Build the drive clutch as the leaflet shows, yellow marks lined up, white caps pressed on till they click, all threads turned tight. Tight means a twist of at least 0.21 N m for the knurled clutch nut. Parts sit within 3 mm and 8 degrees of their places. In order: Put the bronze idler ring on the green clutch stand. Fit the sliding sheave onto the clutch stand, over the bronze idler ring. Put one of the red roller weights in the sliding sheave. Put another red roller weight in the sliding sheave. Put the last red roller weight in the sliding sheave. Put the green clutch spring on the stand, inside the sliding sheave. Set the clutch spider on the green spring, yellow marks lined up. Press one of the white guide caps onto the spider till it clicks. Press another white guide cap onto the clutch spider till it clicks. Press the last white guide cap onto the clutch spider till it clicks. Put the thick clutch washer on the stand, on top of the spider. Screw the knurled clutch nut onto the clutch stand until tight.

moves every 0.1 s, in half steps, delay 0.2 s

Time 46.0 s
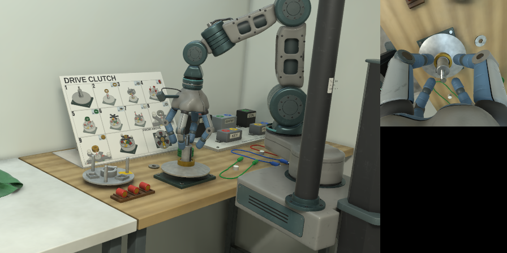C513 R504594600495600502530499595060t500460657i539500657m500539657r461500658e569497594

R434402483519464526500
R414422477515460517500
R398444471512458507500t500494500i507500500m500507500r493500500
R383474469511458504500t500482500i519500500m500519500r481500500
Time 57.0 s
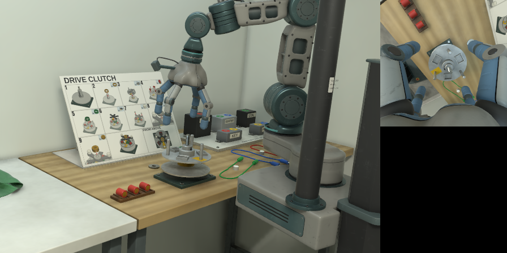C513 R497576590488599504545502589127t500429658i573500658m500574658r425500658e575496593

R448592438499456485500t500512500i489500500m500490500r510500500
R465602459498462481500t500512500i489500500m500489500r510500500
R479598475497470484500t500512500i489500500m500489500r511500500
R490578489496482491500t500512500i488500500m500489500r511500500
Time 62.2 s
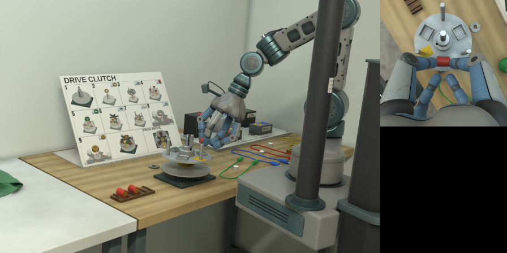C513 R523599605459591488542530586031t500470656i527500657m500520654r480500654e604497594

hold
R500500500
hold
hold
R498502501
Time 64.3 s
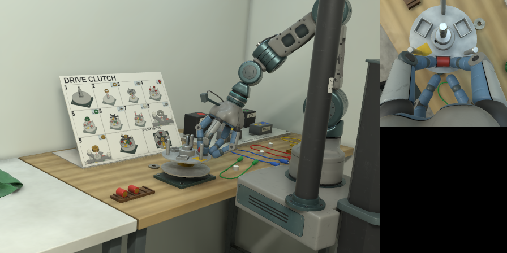C513 R522605605460591488541530586036t500467656i530500656m500523654r477500654e598497596

hold
hold
hold
R500480500
R500458500t500496501i505500500m500508501r492500501
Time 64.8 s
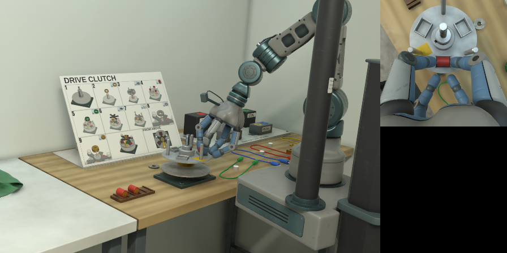C513 R522605605460591488541530586036t500467656i531500657m500523654r477500654e598497596

R496434497m500511502r489500502
R489422490503498496500i505500500m500511502r489500502
R467428472513494490500m500508502r492500502
R442442448522492485500i502500501
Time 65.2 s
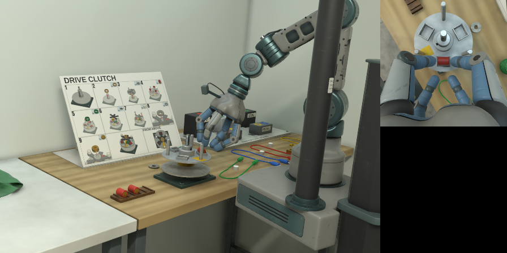C513 R522594605460591488541530586047t500464657i534500657m500530655r470500655e606497593

R419464428529490482500r497500501
R409480415532486483500
R403494409526482490500m500501501e374498491
R405506408516478497500
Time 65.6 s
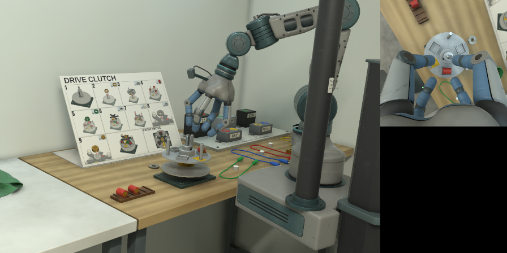C513 R510584594470595501538511592053t500464657i537500658m500536657r464500657e593497597

R411516411508476503500
R406520414500474504500
R407528416496474502500
R409532419492474497500
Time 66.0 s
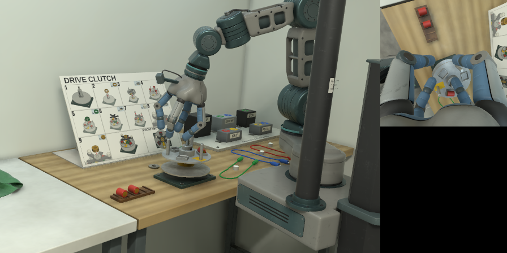C513 R492585578472596507525500597054t500464657i537500658m500537658r463500657e575497592

R409540421486476489500
R410546423482478482500
R422554433486480480500
R437560446490484485500
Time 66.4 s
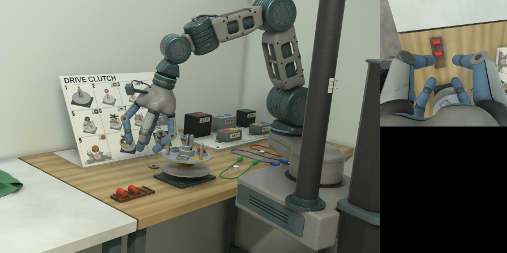C513 R473591560475597497508505600054t500464657i537500658m500537658r463500657e553502585

R460556468494492492500
R483546488
R497526499
hold
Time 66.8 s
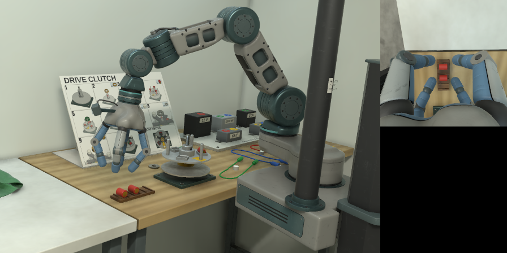C513 R460603548488599488498511599054t500464657i537500658m500537658r463500657e531511579

hold
R501500502500498500500
hold
R500500500
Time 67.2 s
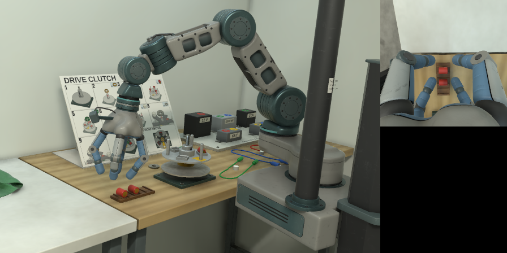C513 R460606548488598488498512599054t500464657i537500658m500537658r463500657e530512578

R500510500
R500528500
R502542499
R502548499
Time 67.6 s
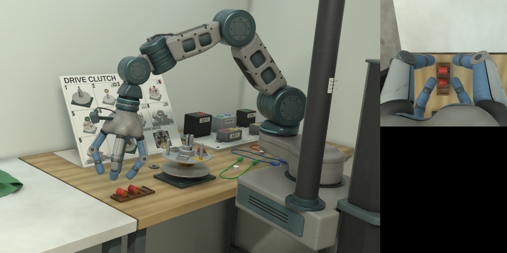C513 R460607548488599488497512599054t500464657i537500658m500537658r463500657e529513578

R502542499
R500532500
R500520500
hold
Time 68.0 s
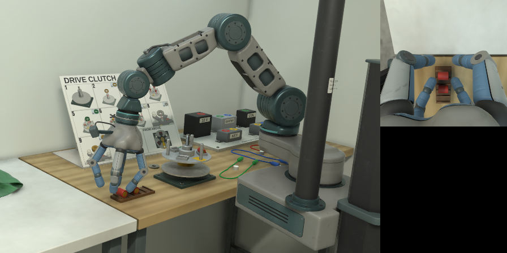C513 R460616548488599488497512599054t500464657i537500658m500537658r463500657e526515577

hold
hold
Rt500510501i489500500m500489500r511500501
Rt500502500i495500499m500495499r504500500
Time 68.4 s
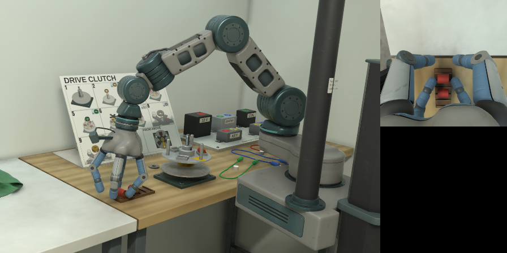C513 R460618548488599488497512599054t500464657i537500658m500537658r463500657e525516577

Rt500503500i495500500m500496500r503500500
Rt500501499i498500499m500498499r502500499
Rt500506499i493500498m500493498r507500498
Rt500508498i490500497m500489497r511500497
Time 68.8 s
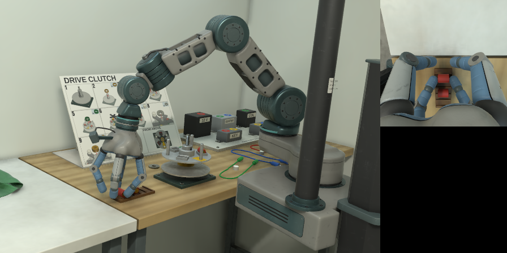C513 R460618548488599488497512599045t500468657i531500657m500531657r468500658e525516577

Rr510500497
Ri495500498m500492497
hold
hold
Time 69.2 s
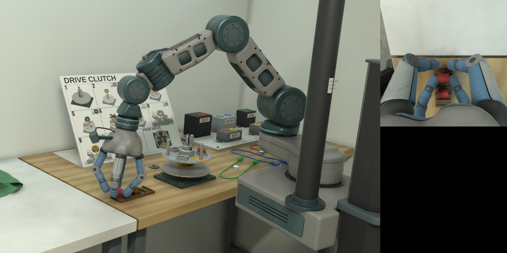C513 R460618548488599488497512599034t500476655i522500655m500528657r471500657e525516577

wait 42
R500480500
R503460501
R517444512506496504500
R535442528515492508500
